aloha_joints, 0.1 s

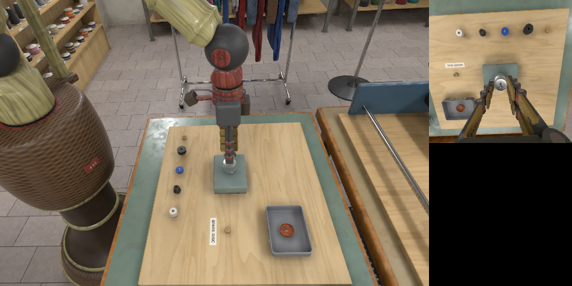R joints -9 26 24 80 0 49 -16, 668 98 119, 0 0 -100, -42 91 0, 32. Torso joints 258. Camera 864 -331 623, -34 62 -71, 90 43 -6
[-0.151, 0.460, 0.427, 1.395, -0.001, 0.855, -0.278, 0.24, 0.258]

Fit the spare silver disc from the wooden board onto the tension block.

[-0.151, 0.475, 0.440, 1.395, -0.001, 0.824, -0.278, 0.19, 0.258]
